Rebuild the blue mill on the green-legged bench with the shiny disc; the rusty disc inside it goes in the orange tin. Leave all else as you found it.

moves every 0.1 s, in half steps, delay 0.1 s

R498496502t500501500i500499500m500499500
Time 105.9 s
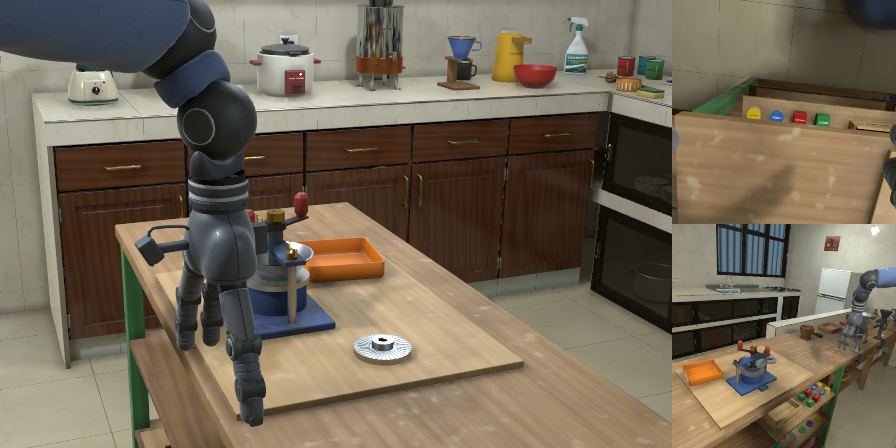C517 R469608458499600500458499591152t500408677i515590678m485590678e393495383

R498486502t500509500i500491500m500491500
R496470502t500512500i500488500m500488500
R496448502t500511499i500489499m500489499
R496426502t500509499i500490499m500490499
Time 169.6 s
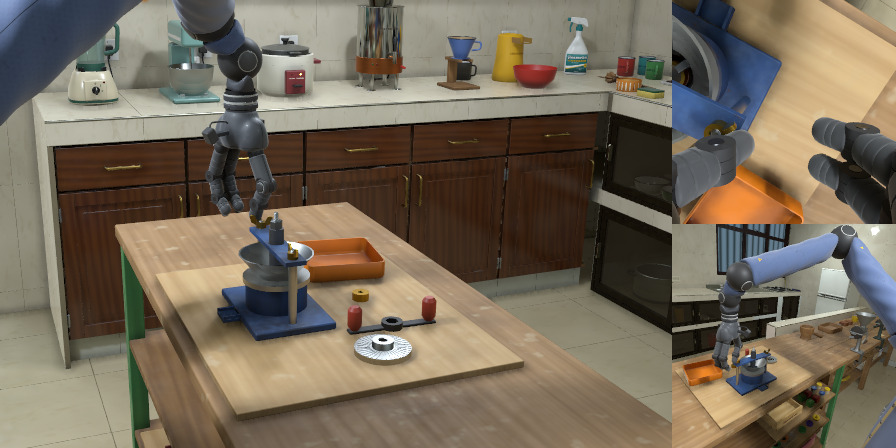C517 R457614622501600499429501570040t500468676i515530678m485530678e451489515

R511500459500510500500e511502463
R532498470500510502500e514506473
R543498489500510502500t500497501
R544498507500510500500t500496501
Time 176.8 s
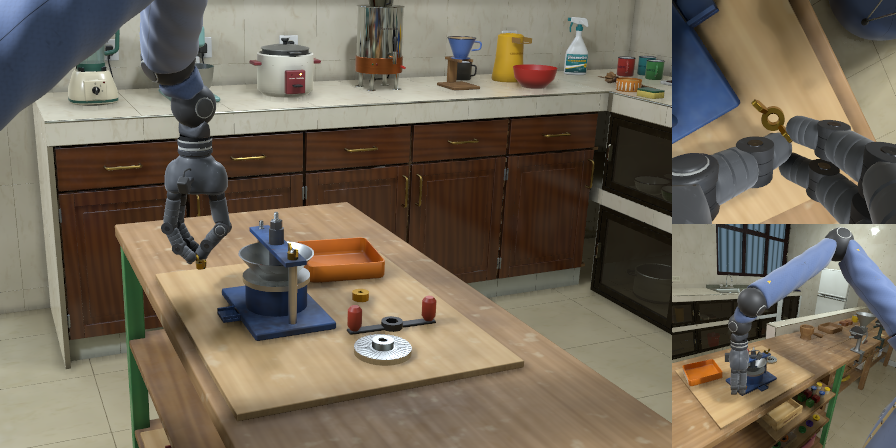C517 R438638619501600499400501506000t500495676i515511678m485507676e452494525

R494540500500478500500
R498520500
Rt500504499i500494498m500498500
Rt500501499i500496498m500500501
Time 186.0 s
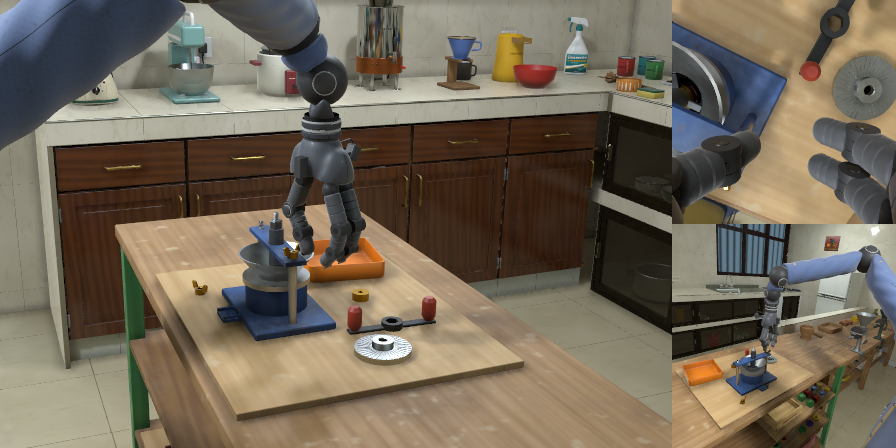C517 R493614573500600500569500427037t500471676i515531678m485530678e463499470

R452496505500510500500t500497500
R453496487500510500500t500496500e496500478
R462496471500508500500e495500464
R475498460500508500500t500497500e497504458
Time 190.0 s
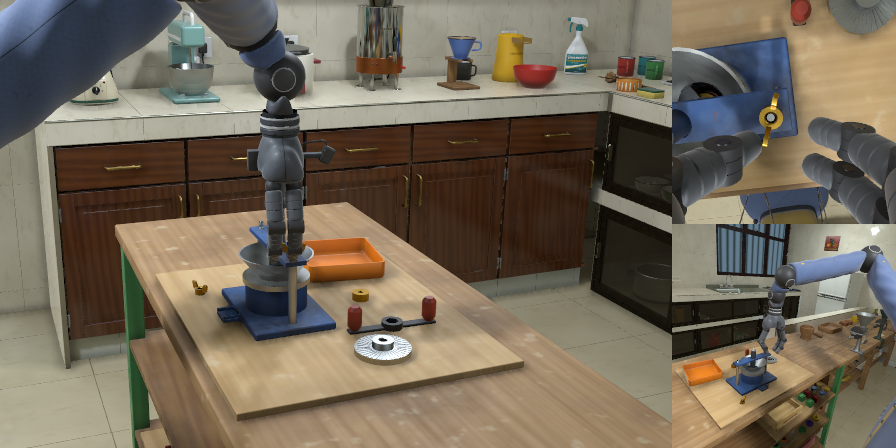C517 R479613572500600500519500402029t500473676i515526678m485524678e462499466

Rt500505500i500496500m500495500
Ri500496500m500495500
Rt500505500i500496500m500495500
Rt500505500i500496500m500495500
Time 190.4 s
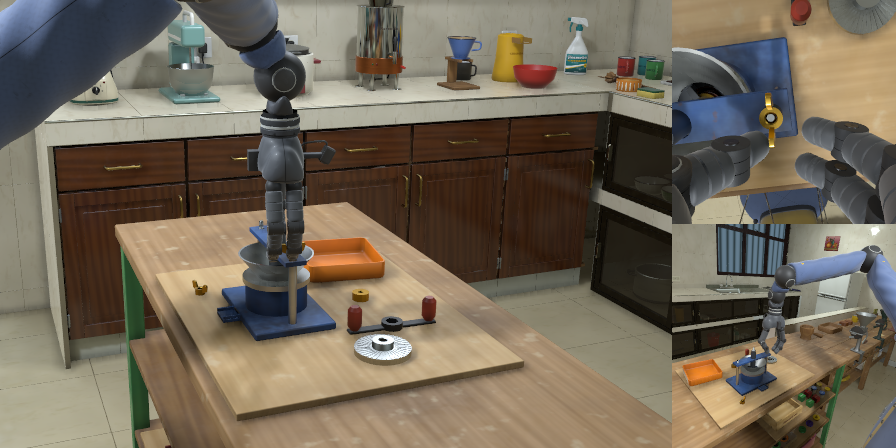C517 R479613572500600500519500402019t500479676i515521678m485518678e462499466

Rt500505500i500496500m500495500
Rt500505500i500496500m500495500
Rt500505500i500496500m500495500
Rt500505500i500496500m500495500
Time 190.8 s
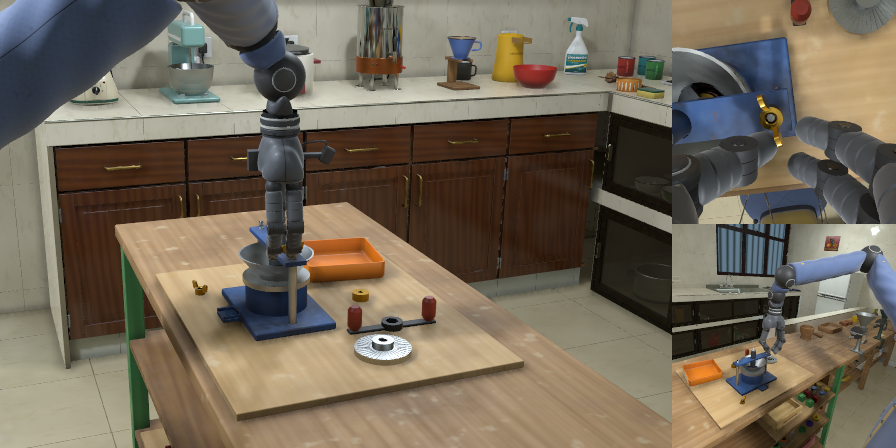C517 R479613572500600500519500402009t500484676i515517678m485513678e462499466

Rt500505500i500496500m500495500
Rt500505500i500496500m500496500
Ri500496500
Ri500496500
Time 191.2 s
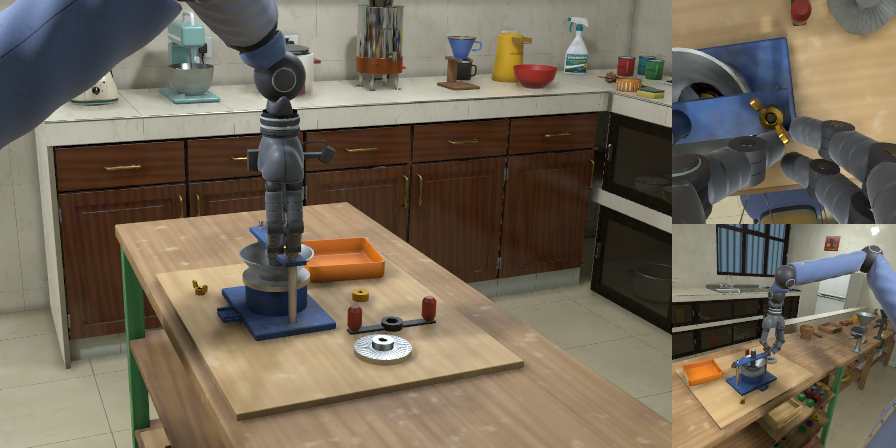C517 R479613572500600500519500402000t500490677i515512678m485507678e462499466

R498496502i500496500
Rt500502499i500499499m500498499
R498496502t500506497i500498498m500496498
R498490502t500509496i500495497m500493497
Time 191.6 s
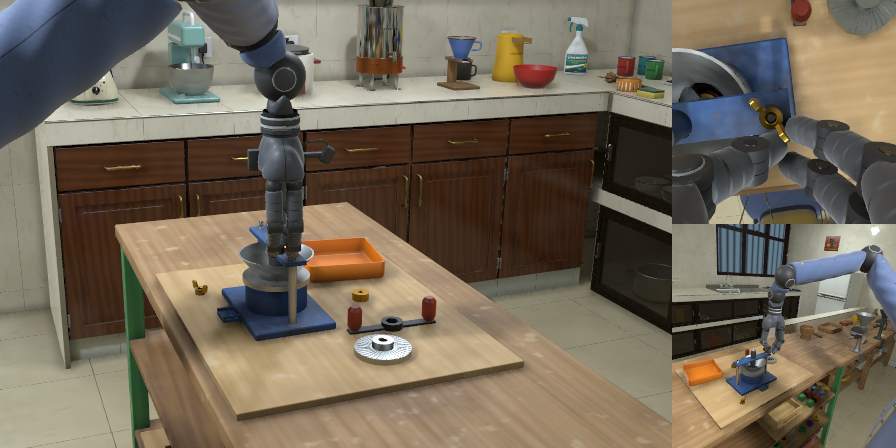C517 R479613572500600500519500402000t500491677i515511678m485506678e462499466

R498480500500502500500t500509496i500494498m500493497
R501476492500508500500i500494498
R505480480500518500500
R517502461500536500500i500494498
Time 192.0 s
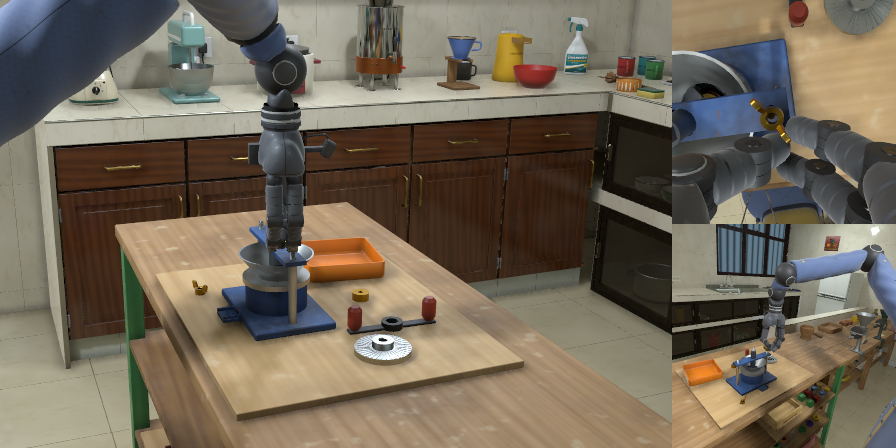C517 R479610571500600500514500401000t500493676i515510677m485505677e461498463

R526526442500552500500e511530451
R531546432498564500500e516542443
R531554428498570500500e518550439
R529558430500570500500e518556439
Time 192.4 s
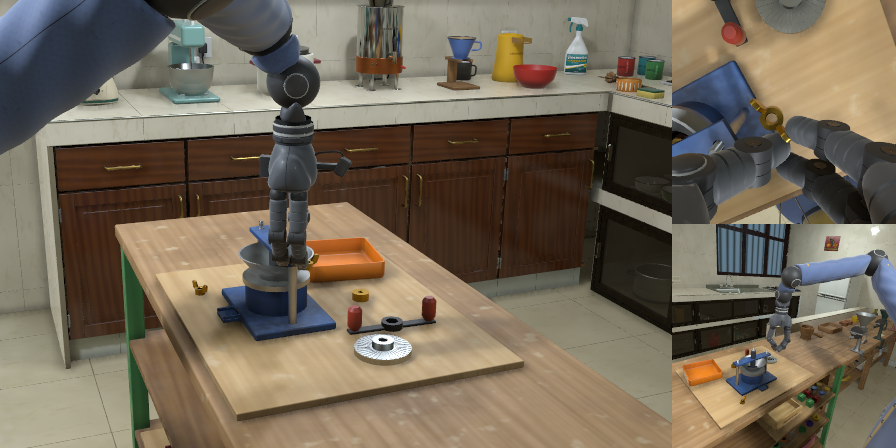C517 R486617557500600500472500404000t500493676i515510677m485505677e464507451

R529560434500572500500e516556443
R527566436498574500500e516558447
R524570442498570500500e515558453
R519570453498564500500e517556463
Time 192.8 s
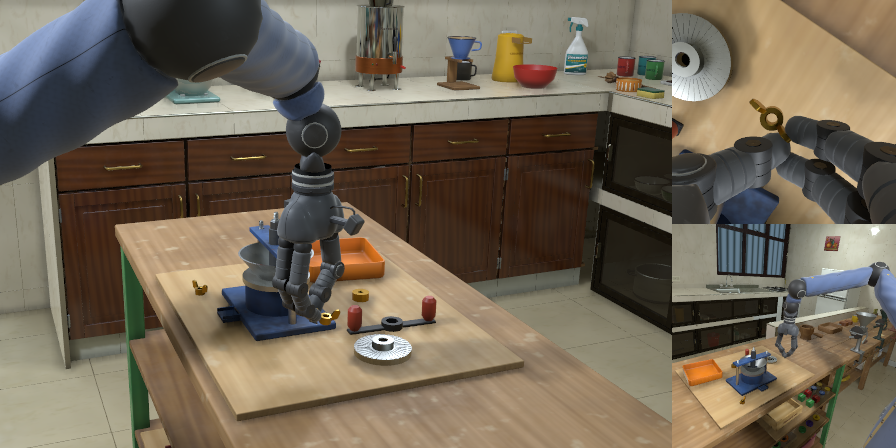C517 R493632543500600500425500433000t500493676i515510677m485505677e467519439

R514564467500556498500e516550475
R505548484500534498500e511534487
R498530496500512498500
R496512500
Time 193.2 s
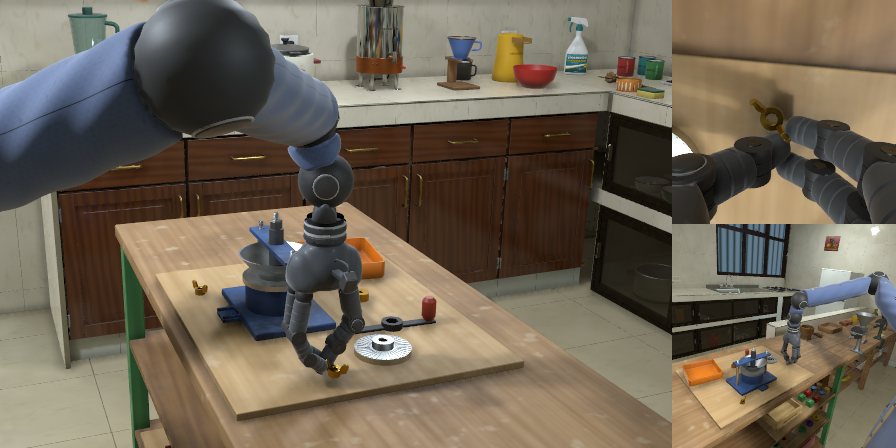C517 R496645536500600500407500462000t500493676i515510677m485505677e469526436

hold
hold
hold
Ri500494497
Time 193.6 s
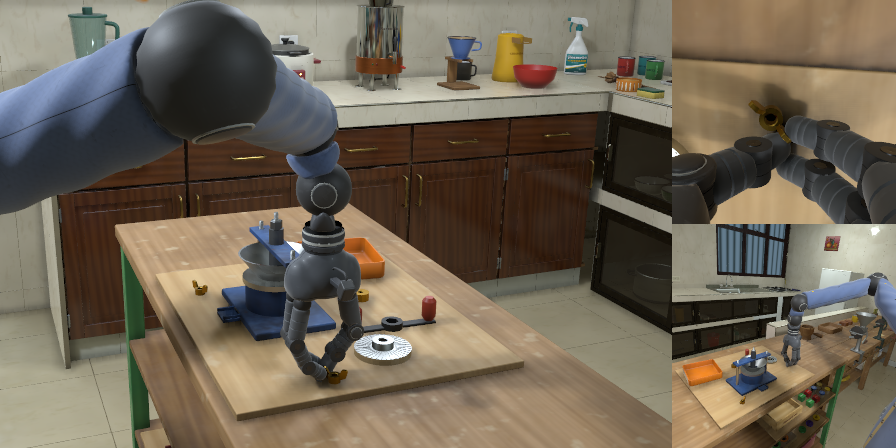C517 R496646536500600500407500462000t500493676i515510677m485505677e469526436

Rt500505498i500495498m500496498
Rt500502499i500498499m500498499
R498496502t500499500i500501500m500501500
Rt500498500i500502500m500502500
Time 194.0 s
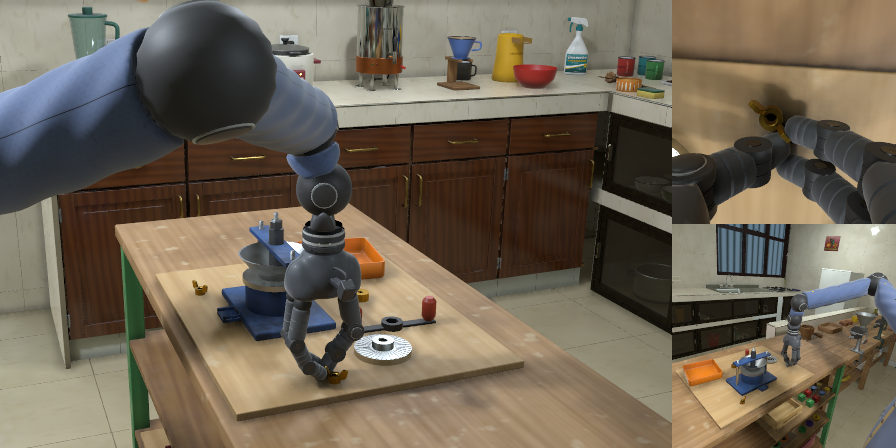C517 R496646536500600500407500462000t500493676i515510677m485505677e469526436

R498492502t500497500i500504500m500504500
R498476500t500496500i500505500m500505500
R496458502t500485500i500513500m500514500
R493436508t500479501i500520501m500521501
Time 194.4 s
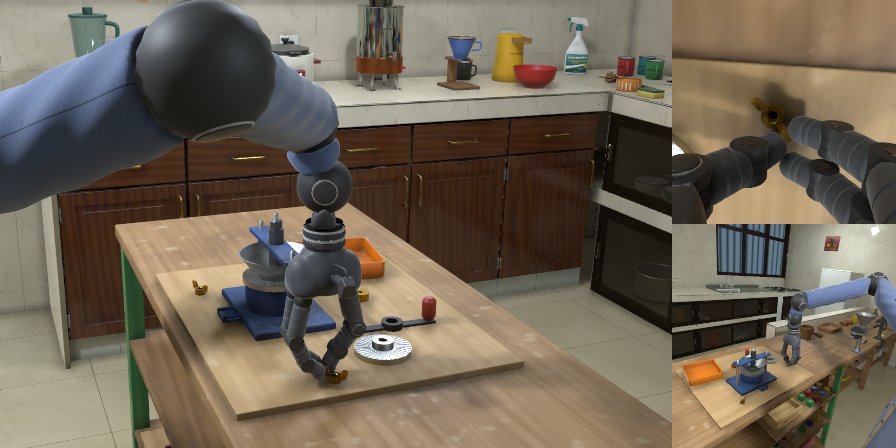C517 R496644536500600500407500462000t500490676i515514677m485508677e469526435

R491420517t500474501i500525501m500527501e485462511
R487414537t500473501i500527501m500527501e488454527
R480422555t500472500i500528500m500529500e495458544
R475432566t500478500i500521500m500523500e496458556
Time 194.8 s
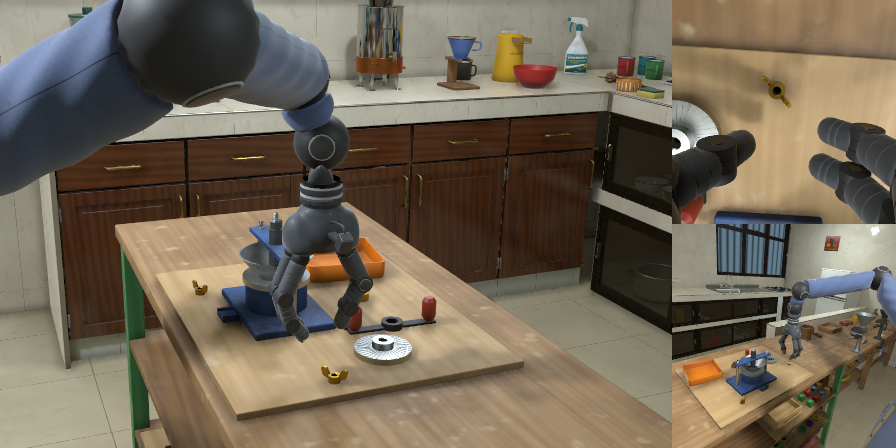C517 R495628540501600500407501462051t500463677i515539679m485535678e466517438

R473438574t500486499i500511499e483436567
R472444578e483438571
R470448580e491460568
R470452584e497474568
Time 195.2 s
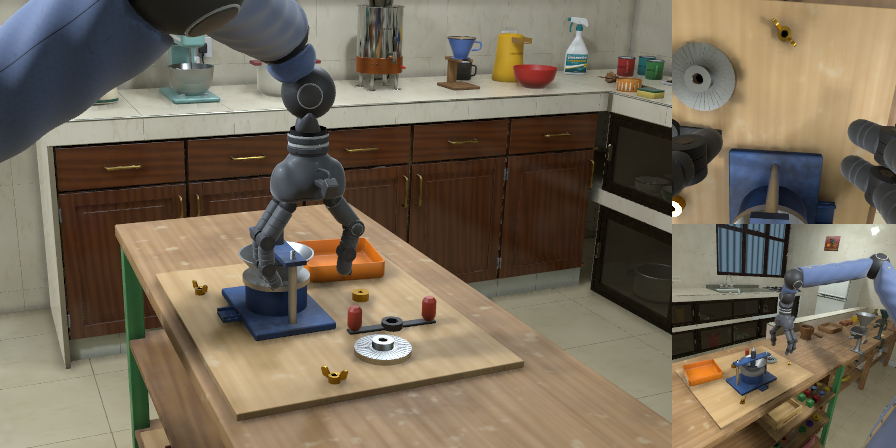C517 R489615556501600499407500462094t500441677i515558678m485557678e462504452

R470458584e499478570
R468460586e499480572
R466462586e497482572
R468464586e495484572
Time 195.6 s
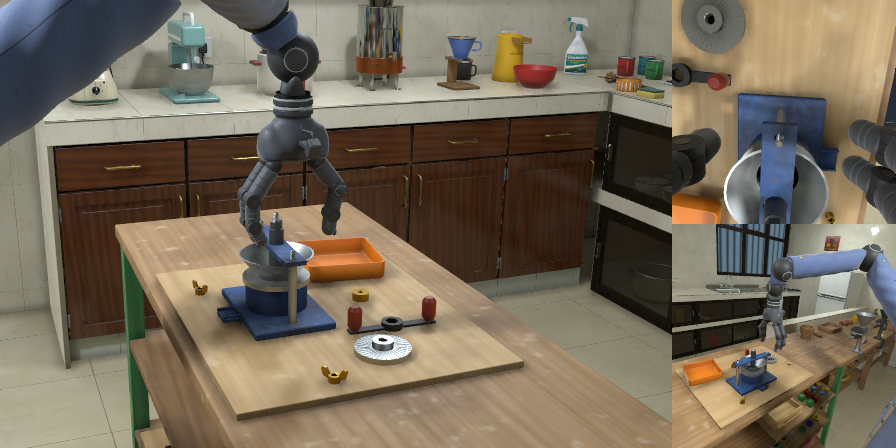C517 R482604577500600499407500462095t500440676i515558678m485557678e461496473

R470468580e483474571
R475476564e474466560
R481482547e481476541
R488490523e495494520
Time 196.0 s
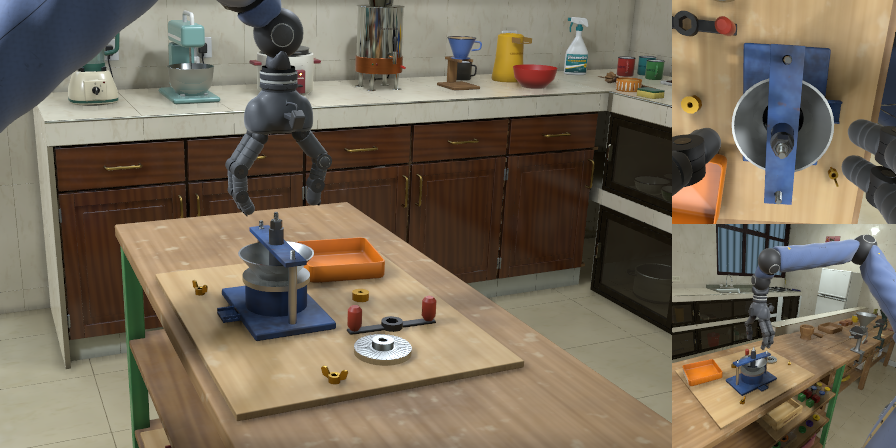C517 R477599592500600499407500463095t500440676i515558678m485557678e456490485

R496496506e502504504
Re504506498
hold
hold
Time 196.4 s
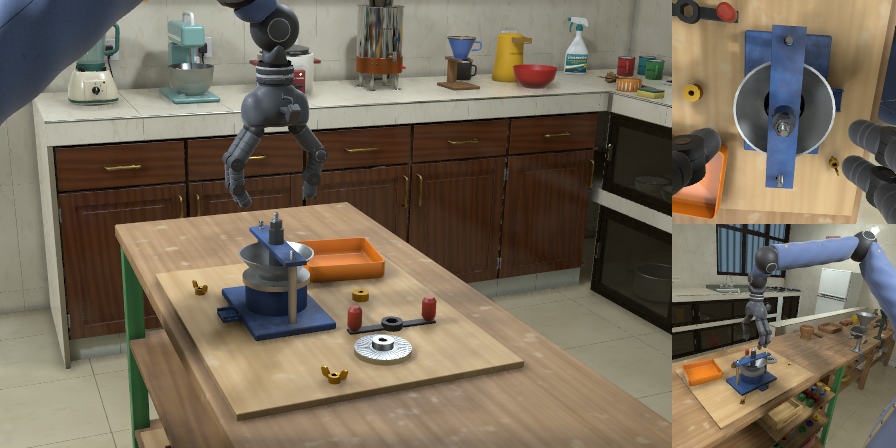C517 R476598595500600500407500463095t500440676i515558678m485557678e455489488

R498514502t500506500i500495500m500496499
R498532502500500502500t500513500i500488500m500489499
R498552502i500488500m500488500
R498564502t500512500i500488500m500488500e528532508
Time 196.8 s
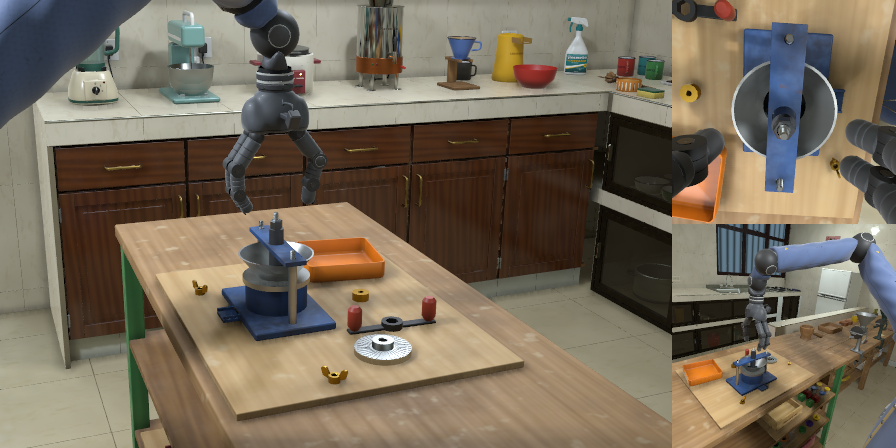C517 R476603595499600499407499463080t500448676i515551678m485551678e459493488

R498564500t500511500i500488500m500488500e526530508
R496554500t500511500i500488500m500488500
R496540502t500512500i500488500m500488500
R498526502t500512500i500488500m500488500
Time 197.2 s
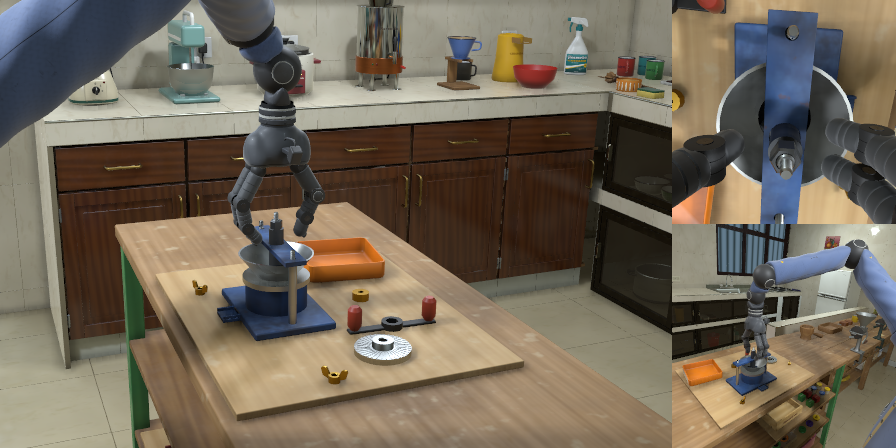C517 R476616595499600499407499462056t500460677i515539678m485539678e462497490

R498510500t500512500i500488500m500488500
R496502500t500512500i500488500m500488500
Rt500502500i500499500m500499500
Rt500508497i500495498m500495498
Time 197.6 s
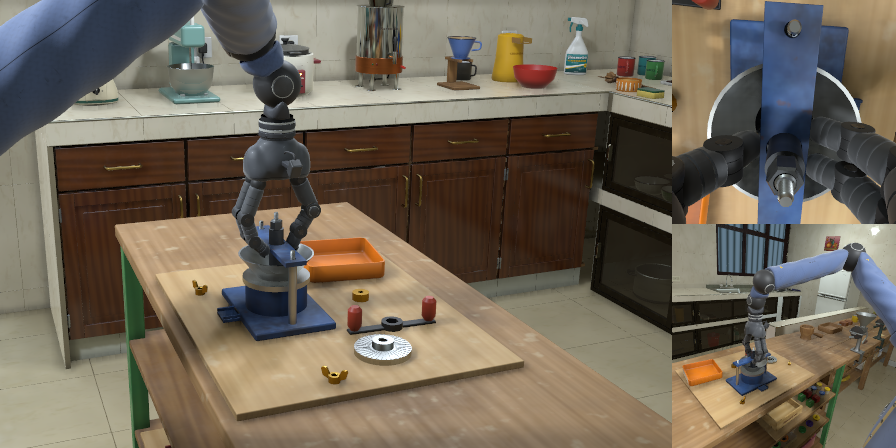C517 R476619595499600500407499462032t500472677i515527678m485527678e464500490

Rt500516494i500490496m500490496
R498496502t500519492i500486495m500487495
R498488502t500520492i500484495m500484495
R496476502t500519493
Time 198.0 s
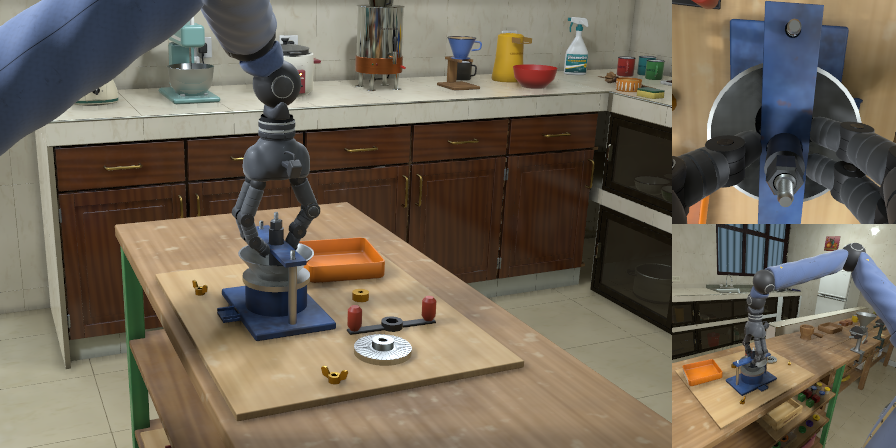C517 R476620595499600500407499462031t500473676i515527678m485527678e464500490

R496454502
R498432500e476470494
R498414500e468460494
R498410502e468462498
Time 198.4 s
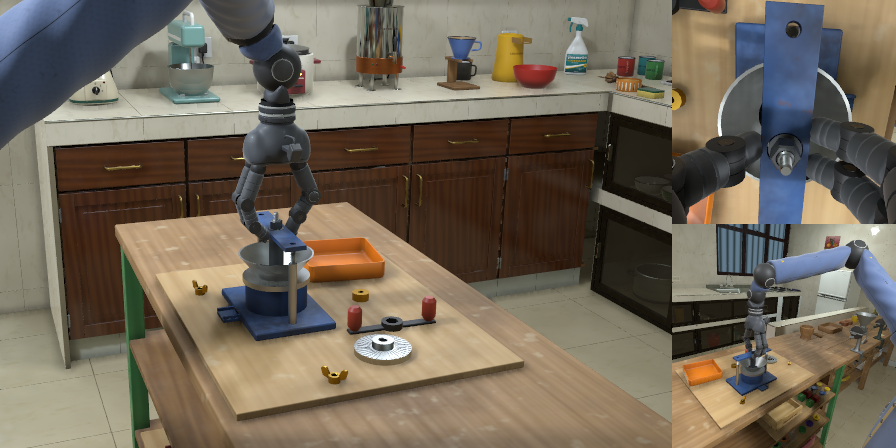C517 R476609595499600500407499463030t500474676i515527678m485527678e459493488

R512430503
R530462502
R552498502
R570524501
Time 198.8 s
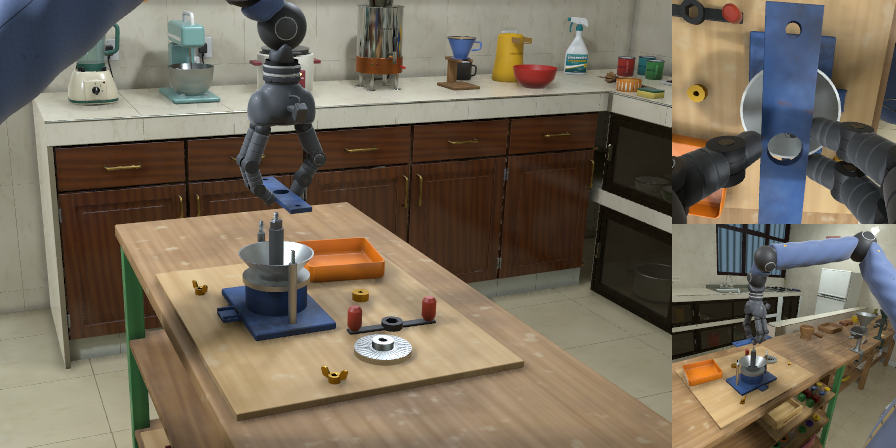C517 R481597595499600500407499462030t500474676i515527678m485527678e456490489

R576546501e524532524
R576556501e528536526
R572564501e532544526
R568570503500500496500e534548524
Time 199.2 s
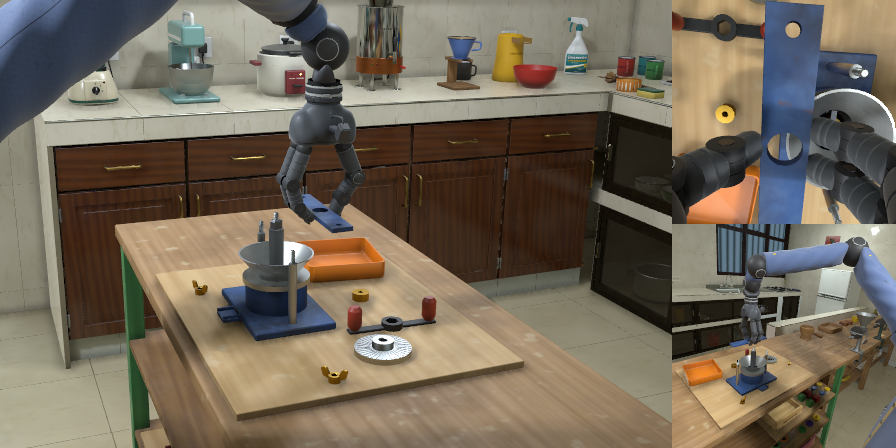C517 R498609596498600499407498462030t500474676i515527678m485527678e462498494

R564576502e536554525
R560578500e534556524
R552582502e543572517
R540578501e547580509
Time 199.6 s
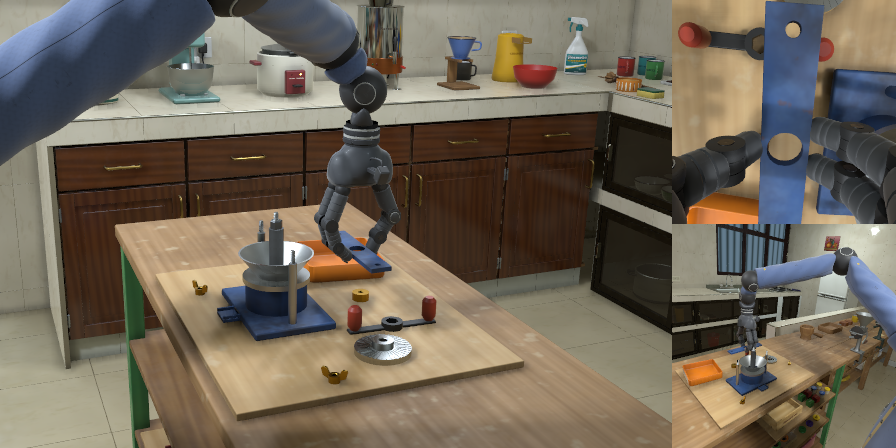C517 R513627596499600499407499462030t500474676i515527678m485527678e470510499

R524566500
R510544501
R500518502
hold
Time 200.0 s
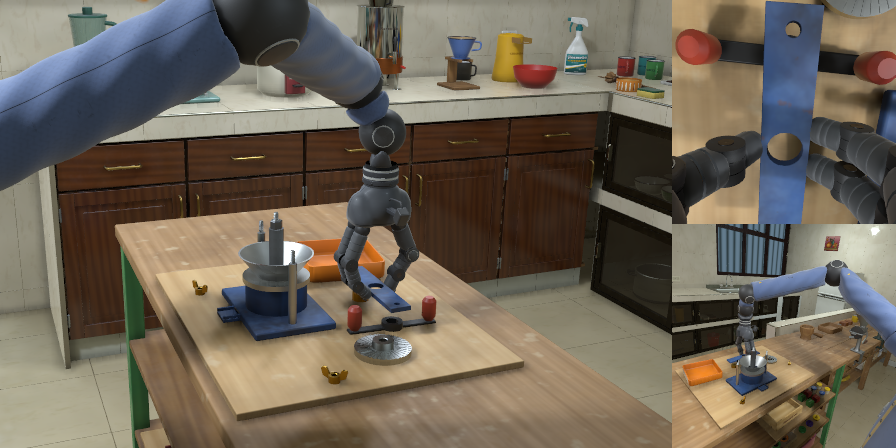C517 R518640596499600499407499462030t500474676i515527678m485526678e475518500

hold
hold
R498508500498498502500
R498520502498498504500
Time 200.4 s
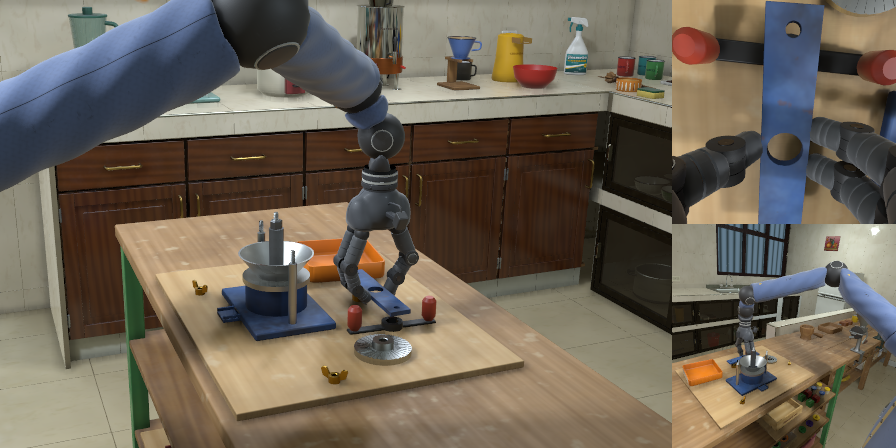C517 R518640596499600500407499462030t500474676i515527678m485526678e475520500

R498522502
R498516500
R498506500
hold
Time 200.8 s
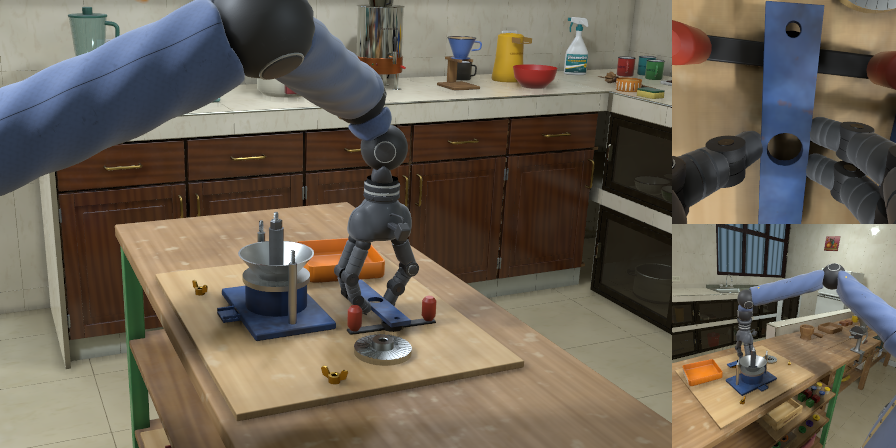C517 R518646596498600499408497462030t500474676i515527678m485526678e476522501

hold
R498498502t500514496i500488497m500488497
Rt500505499i500496499m500496499
R496496500t500499500i500501500m500501500
R496492500t500498500i500502500m500502500
R498476502t500497500i500503500m500503500
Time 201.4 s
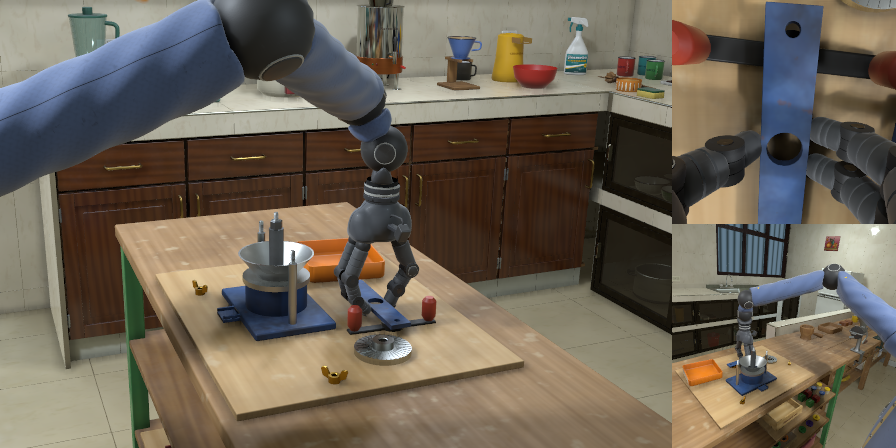C517 R518646596498600499408498462032t500472677i515527678m485527678e476522501

R498454502t500497500i500504500m500504500
R496426500t500488500i500511500m500512500
R496408500t500480500i500519500m500519500e476456504
R492398501t500474500i500525500m500525500e472450506
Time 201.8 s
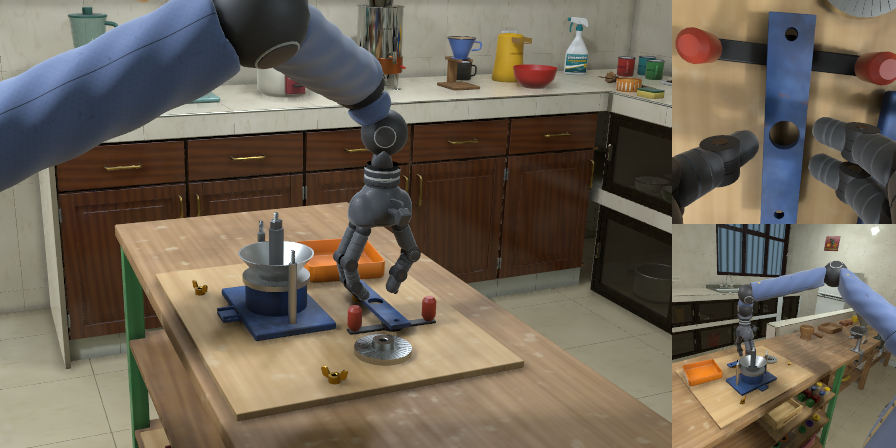C517 R518634596498600499408498462048t500464677i515535678m485535678e472514500

R484398501t500473500i500527500m500527500e472452504
R470402502t500474500i500528500m500528500e470452498
R452410501t500472500i500524500m500527500
R434422499i500520499m500519499
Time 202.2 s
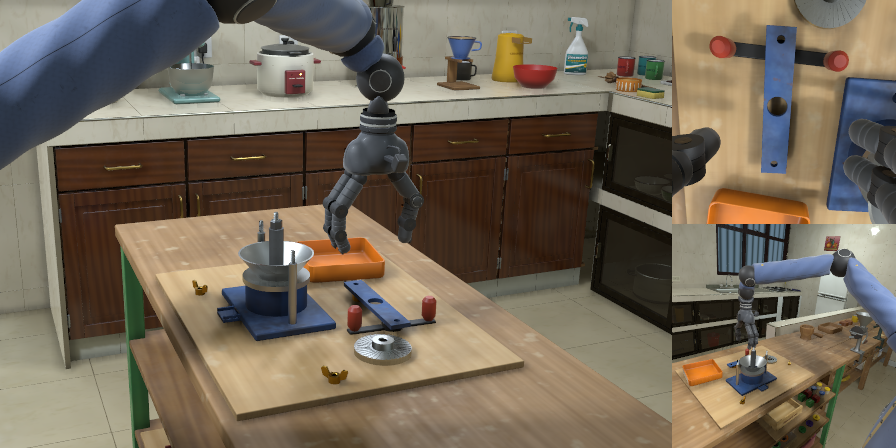C517 R515614596498600499408498462105t500436677i515563679m485563679e467505499

R420434500500502498500
R410446500
R404460499e469458484
R400474503m500501500e461452487
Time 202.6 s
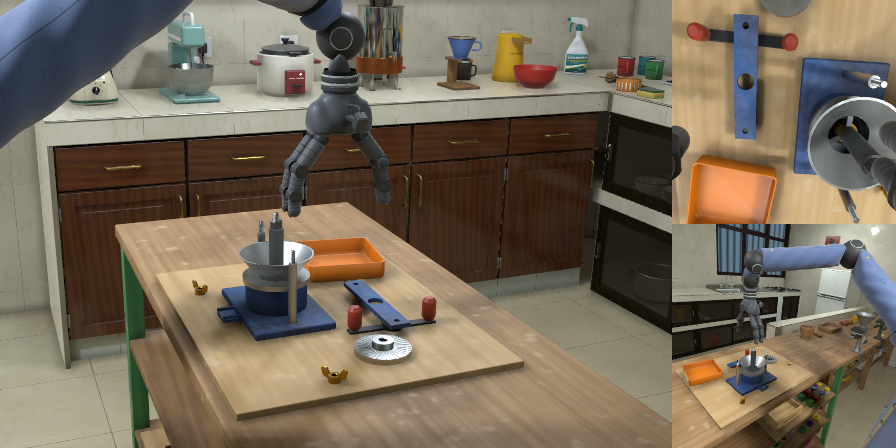C517 R499600595500600499407500463144t500416677i515582678m485582678e461496492

R402486503e475470486
R424500501
R448510498500500502500
R474510500
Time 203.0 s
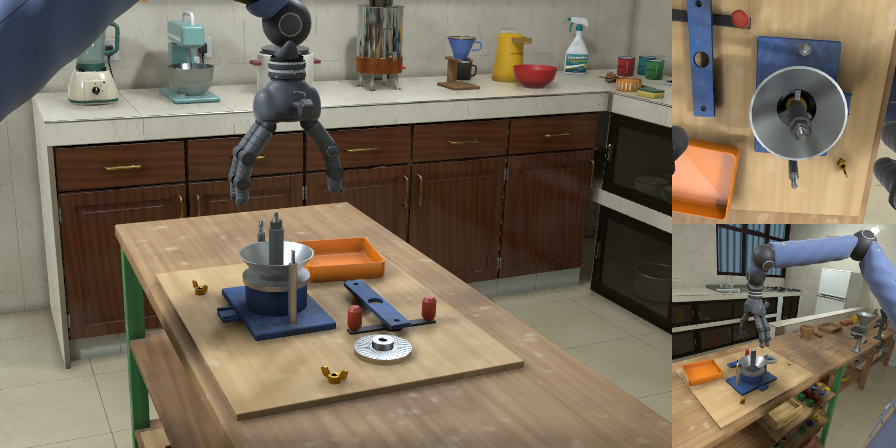C517 R478597595500600499407500463145t500416677i515583678m485583678e455489488

R488504501
hold
hold
R498496502
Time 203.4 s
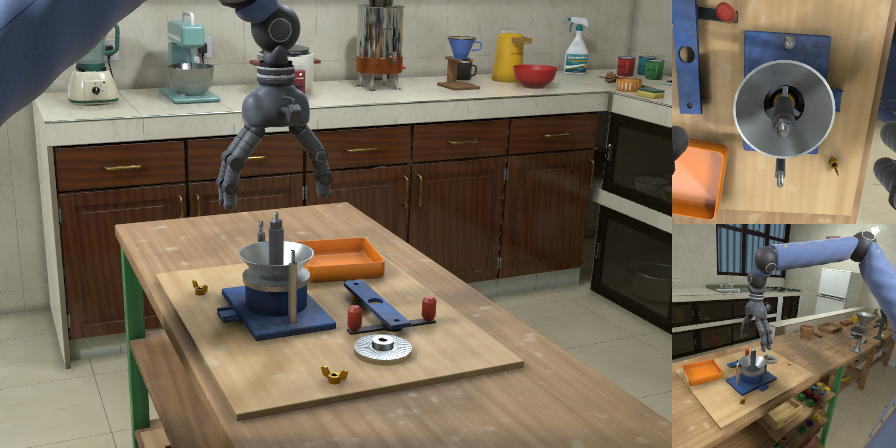C517 R476598595500600499407499463145t500416677i515583678m485583678e456489488

hold
R498502502t500504500i500496500m500495500
R498520500t500505500i500495500
R498542500i500495500m500495500
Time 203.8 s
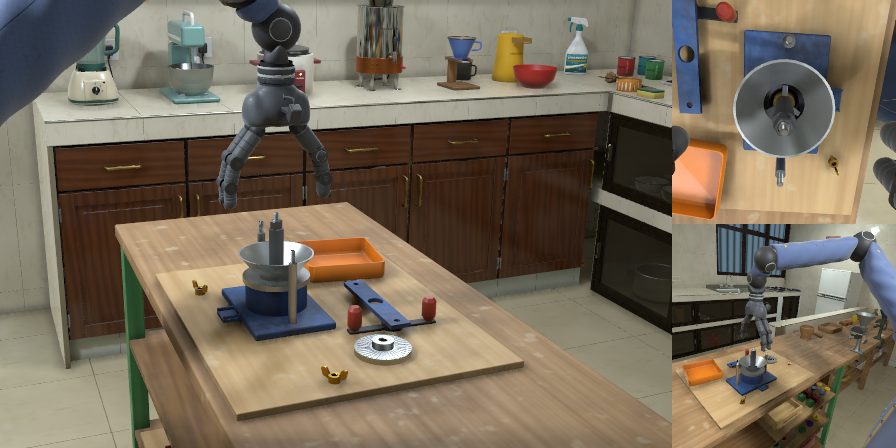C517 R476599595500600499407499463140t500418677i515581678m485580678e457490488

R498568502t500503500i500495500m500495500e528534506
R498586502i500495500m500495500e533542510
R496590502t500502500i500496500m500495500e537548511
R496582502t500503499i500495500m500495500e533546508
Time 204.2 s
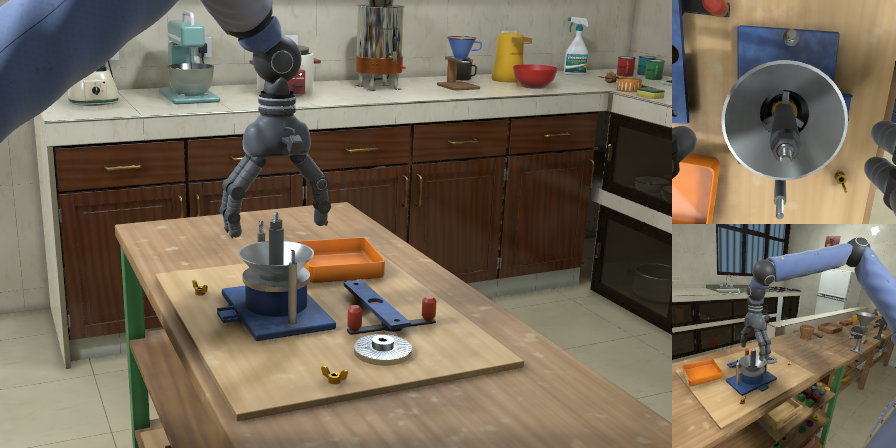C517 R476615595499600499407499463130t500422677i515574678m485574678e463498491

R496560500t500503499i500495500m500495500
R496538500t500503500i500495500m500499500
R496514500t500504500i500495500m500501500
R496502500t500504500i500495500
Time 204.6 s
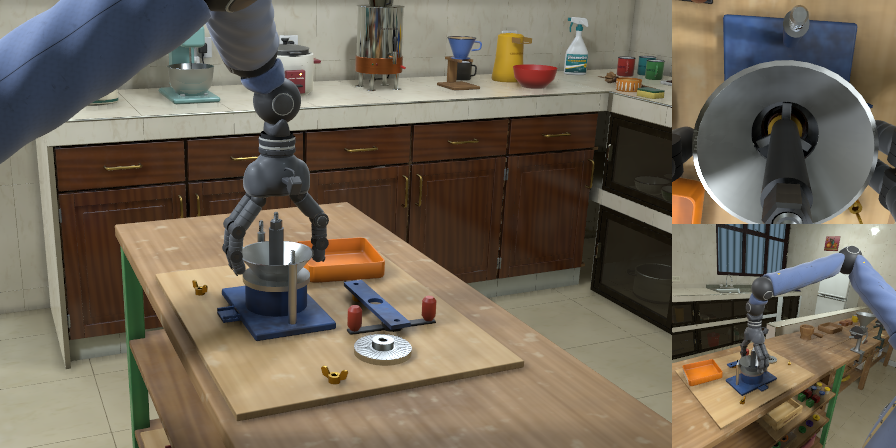C517 R476628595499600499407499463122t500425677i515569678m485570678e467504492

Rt500504500i500495500
R498498502t500498500i500495500
Rt500499500i500499500m500499500
Rt500505501i500497501m500496501
Rt500511501i500493501m500492501
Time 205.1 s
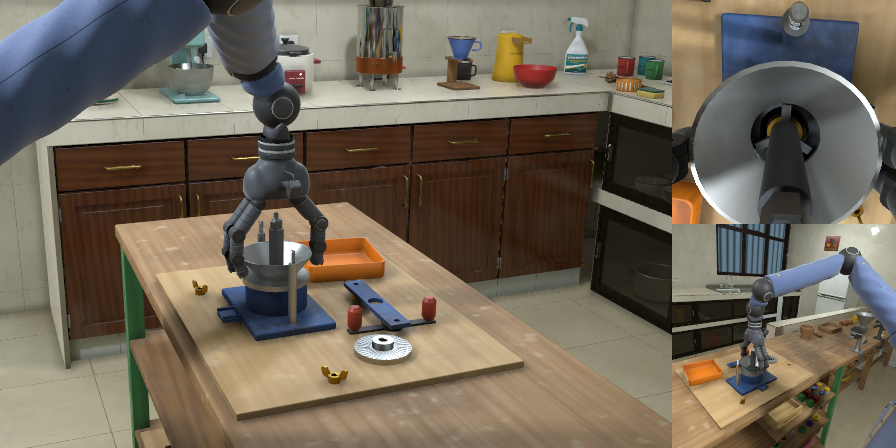C517 R476628595500600499407499463118t500427677i515565678m485571678e467504492

Rt500514501i500490501m500490501
Rt500511501i500489501
Rt500512500i500486500m500492500
Rt500511501
Rm500494501
Rt500512501i500489501
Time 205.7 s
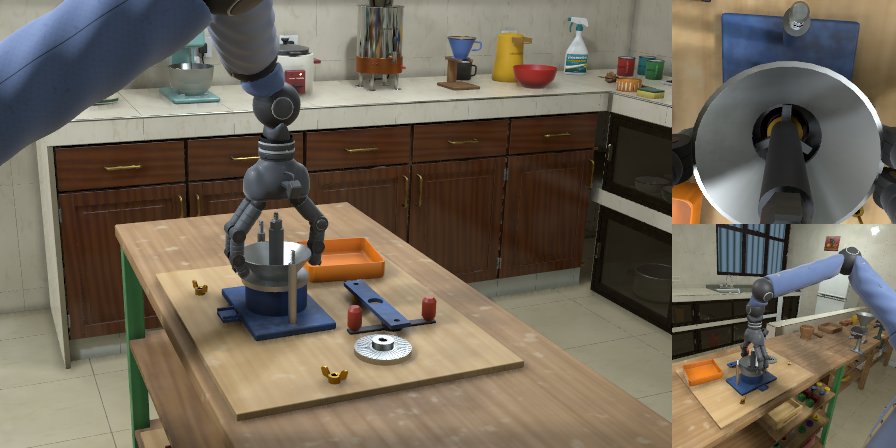C517 R476628595500600499407499463110t500431677i515563678m485564678e467504492

R498494500
R498486500
R496470502
R496446502
R498422502
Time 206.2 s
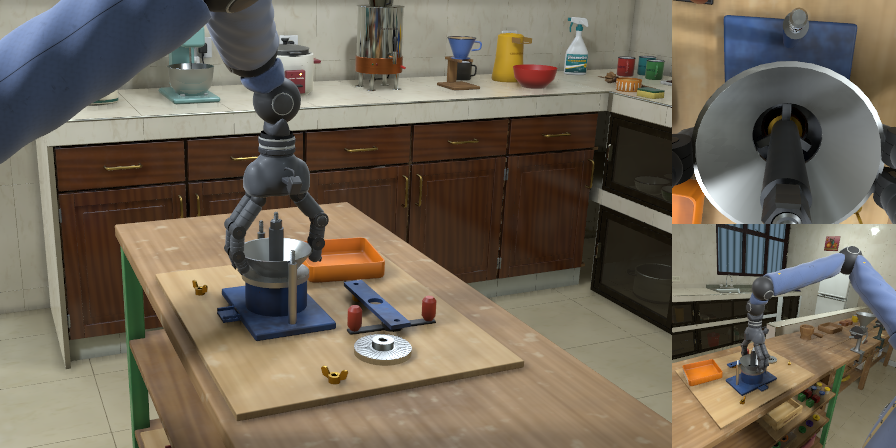C517 R476625595500600499407499463110t500431677i515563678m485565679e466503491

R498404502e467456490
R496398502e462450493
R496402502e464456495
R498416498e470464496
